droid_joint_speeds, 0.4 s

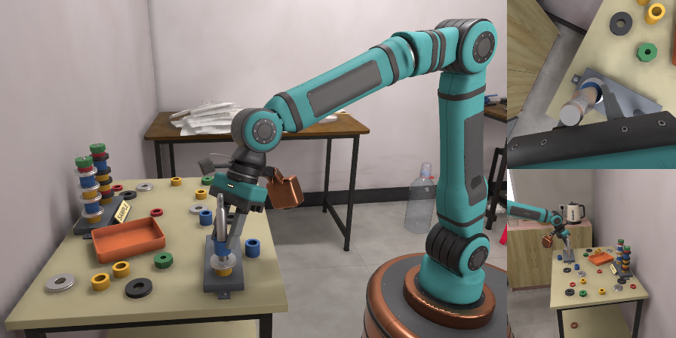R joints -25 8 101 11 48 154, 731 342 94, 29 29 -91, 71 -71 0, 33. Camera 669 1002 489, 1 -94 -35, -100 0 -1

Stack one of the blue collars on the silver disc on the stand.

[0.00, 0.01, 0.03, 0.01, -0.04, -0.01, 0.79]
